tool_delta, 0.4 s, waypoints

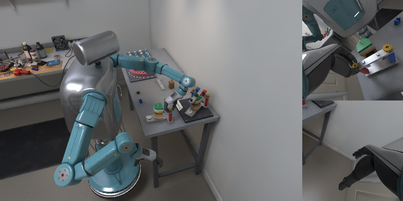R -49 851 514, -9 100 0, 99 9 5, 96, tips 15 -12 123, 21 106 124, 4 106 125. L 95 846 901, 0 100 -1, 92 0 39, 14, tips 16 -32 124, 24 -62 125, 6 -61 125. Base. Camera 963, -2 65 76, 100 4 0

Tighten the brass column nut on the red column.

R500500500499500500500 L500499493500501495506t499502500i500497500m500497500 B500500500
